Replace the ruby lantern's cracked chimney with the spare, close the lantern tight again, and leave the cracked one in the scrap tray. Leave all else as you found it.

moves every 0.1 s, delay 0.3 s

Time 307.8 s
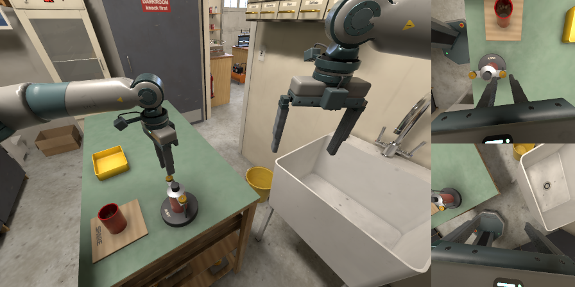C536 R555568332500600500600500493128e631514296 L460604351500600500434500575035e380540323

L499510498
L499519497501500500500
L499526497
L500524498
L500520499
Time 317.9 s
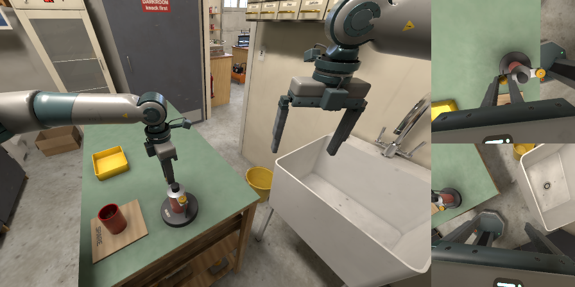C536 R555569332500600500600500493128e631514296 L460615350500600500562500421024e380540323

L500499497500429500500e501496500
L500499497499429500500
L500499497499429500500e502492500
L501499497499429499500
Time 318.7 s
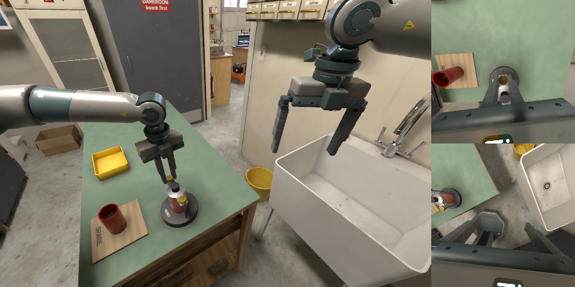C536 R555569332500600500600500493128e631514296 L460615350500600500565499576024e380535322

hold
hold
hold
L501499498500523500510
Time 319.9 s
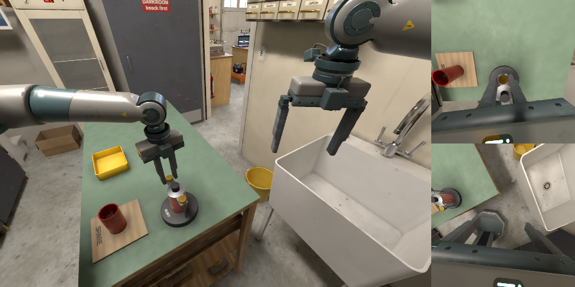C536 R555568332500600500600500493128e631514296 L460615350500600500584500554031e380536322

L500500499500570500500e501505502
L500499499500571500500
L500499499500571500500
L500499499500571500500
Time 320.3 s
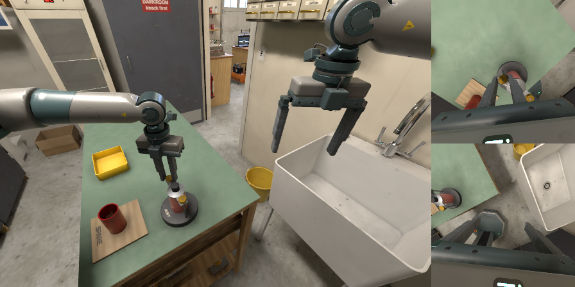C536 R555568332500600500600500493128e631514296 L460615350500600499593500464031e379539323

L500499499500571500500e501506502
L500499499500571500500
L500499499500571500500
L500499499500571500500e501506502
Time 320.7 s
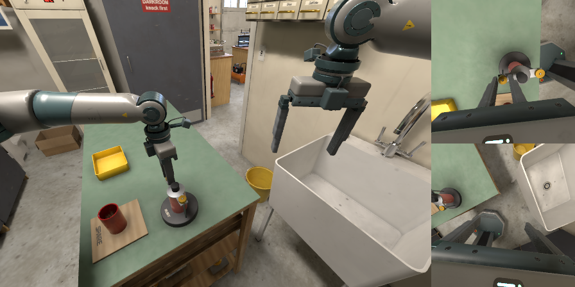C536 R555568332500600500600500493128e630514296 L460615350500600499546499411031e379540323

L500499499500571500500
L500500499500570500500
L500500499500570500500e500505501
L500499499500571500500
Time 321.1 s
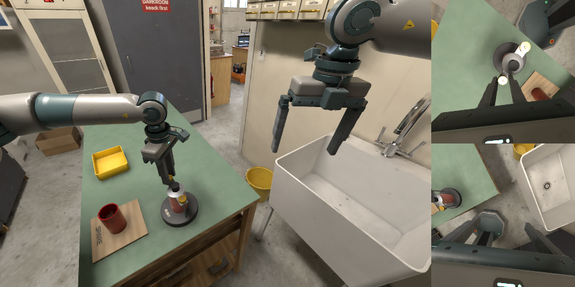C536 R555568332500600500600500493128e631514296 L460615350499600500455499410031e380542323

L500499499500571500500
L500499499500571500500e501504501
L500500499500571500500
L500499499500571500500
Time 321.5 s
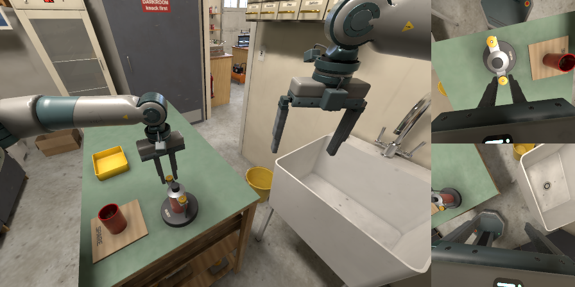C536 R555569332500600500600500493128e631514296 L460615350499600500404500472031e379544323

L500499499500567500500e501503501
L500499499500548500500
L500499499500522500488
L500499499500485500500
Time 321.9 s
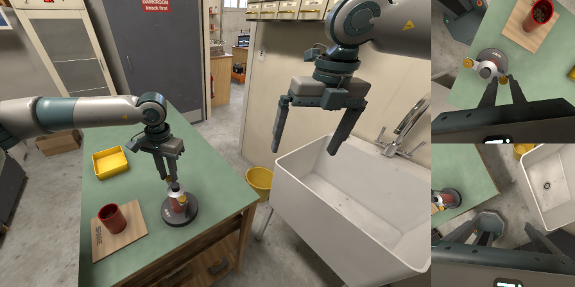C536 R555568332500600500600500493128e631514296 L460615350500600500415500552031e379546323

L500499499500456500500
L500499498500437500500
L500499498500431500500e503495501
L500499498500430500494
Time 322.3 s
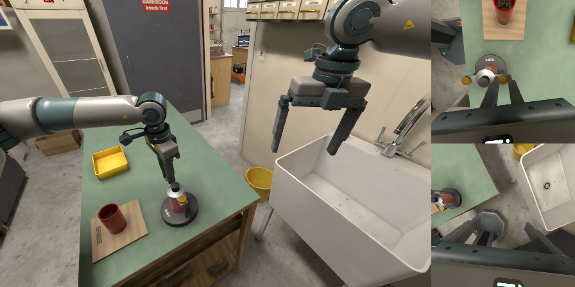C536 R555568332500600500600500493128e631514296 L460615350500600500426500567024e379545323

L500499498500429500500
L500499498500429500500
L500499498500429500500e503494501
L500499498500429500500
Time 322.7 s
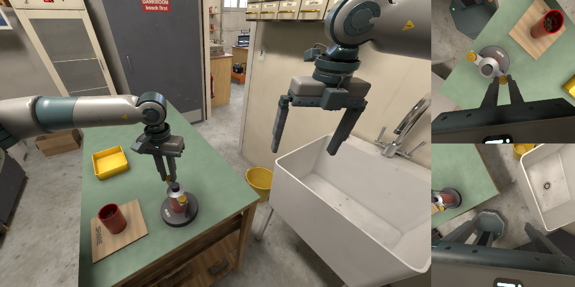C536 R555568332500600500600500493128e631514296 L460615350500600500400500505024e379544323

L500499498500429500500
L500499498500429500500
L500499498500429500500e501495500
L500499498500429500500
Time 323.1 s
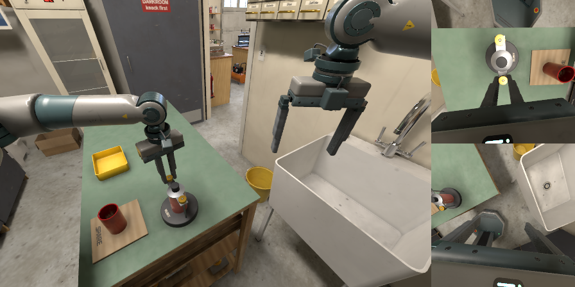C536 R555568332500600500600500493128e631514296 L460615350500600500429500429024e379543323

L500499498500429500500
L500499498500429500500
L500499498500429500500e502493500
L500499498500429500500
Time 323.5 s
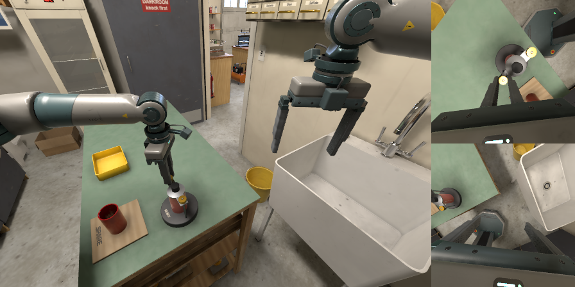C536 R555569332500600500600500493128e631514296 L460615350500600500515500401024e379541323

L500499498500429500500
L500499498500429500500
L500499497500429500500e502494500
L500499497500429500500
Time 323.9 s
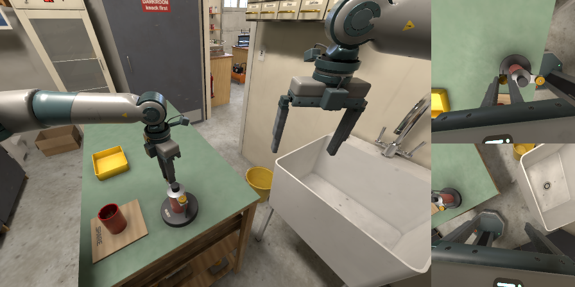C536 R555568332500600500600500493128e631514296 L460615350500600500583500445024e380538323

L500499498500429500500
L500499498500429500500e502494500
L500499498500429499500
L501499498500429499500
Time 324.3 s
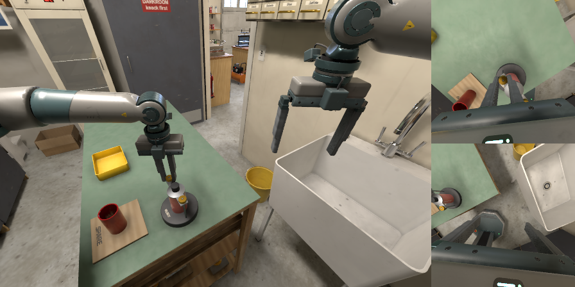C536 R555568332500600500600500493128e631514296 L460615350500600500599500514024e380537322

L501499498500433499500e503493500
L501499498500452500500
hold
hold
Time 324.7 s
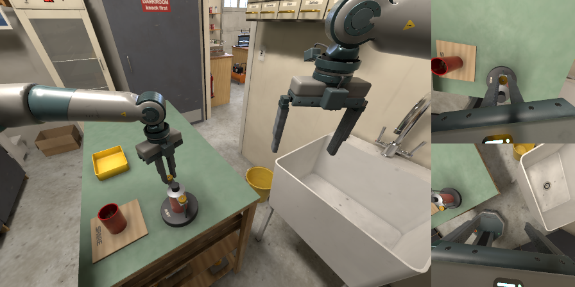C536 R555568332500600500600500493128e631514296 L460614350500600501547499588024e380534322

hold
hold
L501499498500523500510
L501499498500546500507
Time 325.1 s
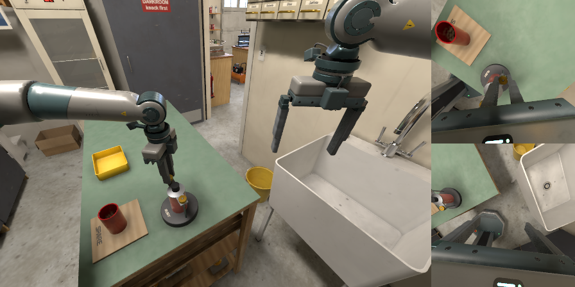C536 R555568332500600500600500493128e631514296 L460614350500600501517499599024e381533322

L500499498500565500500
L499499499500570500500e498508501
L499499499500571500500
L500499499500571500500
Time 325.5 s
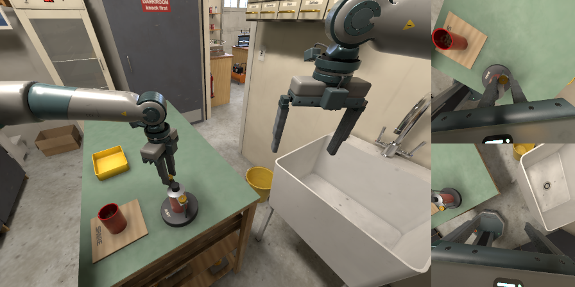C536 R555568332500600500600500493128e630514296 L460614350500600501546499589031e380535322

L500499499500571500500e501506502
L500499499500571500500
L500500499500571500500
L500500499500571500500
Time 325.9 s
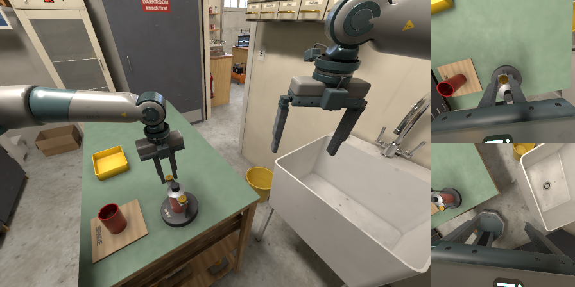C536 R555568332500600500600500493128e631514296 L460614350500600500597500526031e380537322

L500499499500571500500e501506502
L500499499500571500500
L500499499500571500500
L500499499500571500500e501507502
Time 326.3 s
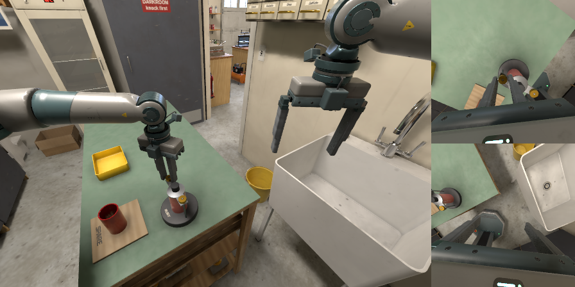C536 R555568332500600500600500493128e631514296 L460615350500600500589500455031e380539323

L500499499500571500500
L500499499500571500500e500504501
L500499499500571500500
L500499499500570500500
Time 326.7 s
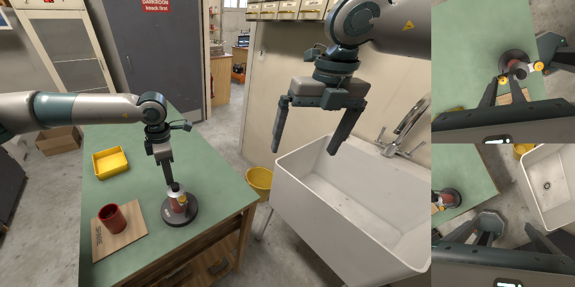C536 R555568332500600500600500493128e631514296 L460614350500600500516500401031e379541323

L500499499500570500500e502506502
L500500499500571500500
L500499499500571500500
L500499499500571500500e500505501
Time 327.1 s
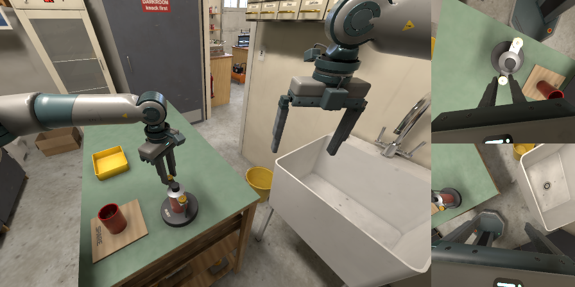C536 R555568332500600500600500493128e631514296 L460614350500600500438500421031e379543323

L500499499500571500500
L500499499500571500500
L500499499500571500500e501503501
L500499499500567500500
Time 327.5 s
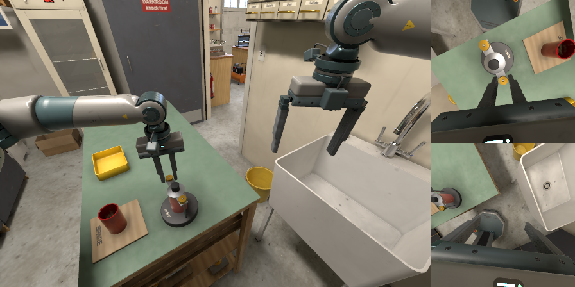C536 R555568332500600500600500493128e631514296 L460614350500600500400500493031e379545323

L500499499501548500500
L500499499501522500489
L500500499500486500500
L500500498500456500500
